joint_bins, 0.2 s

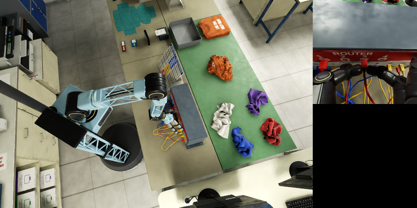R joints 57 67 1 123 -3 -53 85, 416 -519 183, 41 -55 -73, -77 -64 5, 7, tips 0 -17 157, 30 119 162, 0 13 159, -30 127 155. Torso joints 853. Camera -26 -639 1659, 30 22 -93, 48 -88 -5

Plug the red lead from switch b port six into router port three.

128 128 128 128 128 128 128 0 128 128 128 128 128 128 128 128 128 128 128 128 128
